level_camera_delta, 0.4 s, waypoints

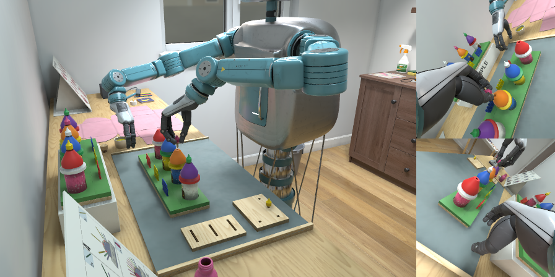R -285 434 1064, 0 100 0, 40 0 -92, 60, tips 15 9 124, 21 84 126, 4 84 125. L -91 348 867, 0 100 0, 99 0 -11, 5, tips 14 -37 125, 22 -59 126, 4 -56 125. Base. Camera 520, 0 37 93, 100 1 0

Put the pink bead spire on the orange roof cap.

R500500500500500500501t500500500i500500500m500500500 L500506500500500499495t503486495i498512496m501503499
